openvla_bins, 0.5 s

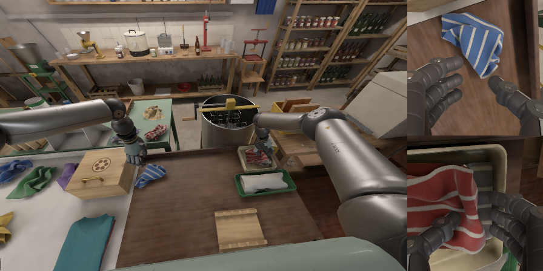R 390 112 886, 34 61 71, 93 -32 -18, 33, tips 0 -26 145, 23 25 147, 0 25 147, -23 25 147. L -317 121 701, 0 70 72, 24 -70 68, 30, tips 0 25 145, 23 -23 147, 0 -23 147, -23 -23 147. Base. Camera 777, 0 -69 -73

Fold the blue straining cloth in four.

132 125 125 128 136 121 81 128 126 128 128 130 128 128 130 128 128 131 128 128 128 128 128 128 128 60 128 128 128 128 128 128 128 128 128 128 128 128 128 128 128
